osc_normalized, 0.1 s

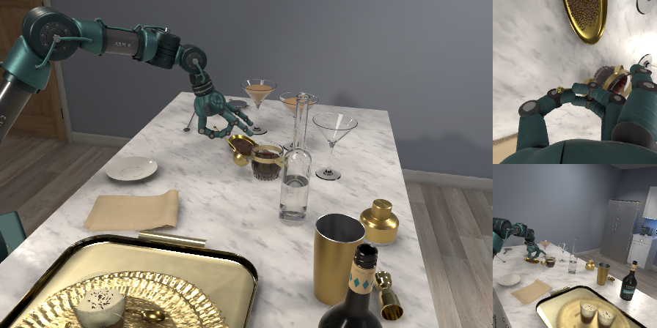R 715 -64 104, 31 -17 -94, 77 -54 35, 0, tips 0 -9 128, 35 86 141, 12 4 130, -12 1 129, -35 86 141. Camera 89 -1104 645, 50 73 -46, 83 -55 3

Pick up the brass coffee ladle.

[0.000, 0.001, 0.000, 0.000, 0.000, 0.000, 1.00, 0.000, 0.000, 0.000, 0.000, -0.009, 0.003, 0.000, 0.000, 0.000, 0.000, 0.000, 0.000, 0.000, 0.000, 0.000]
